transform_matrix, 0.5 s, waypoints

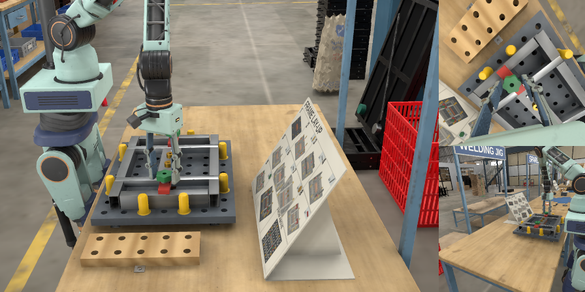R 324 -383 938, 0 0 -100, -90 44 0, 53. Base. Camera 465 -1492 1523, 0 91 -42, 100 -1 -2
matrix: -0.438 -0.899 0.000 0.324 -0.899 0.438 0.000 -0.383 0.000 0.000 -1.000 0.938; gripper: 0.053
base: 0.000 0.000 0.000

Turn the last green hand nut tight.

matrix: 0.586 -0.810 0.000 0.325 -0.810 -0.586 -0.002 -0.383 0.002 0.001 -1.000 0.938; gripper: 0.033
base: 0.000 0.001 0.000
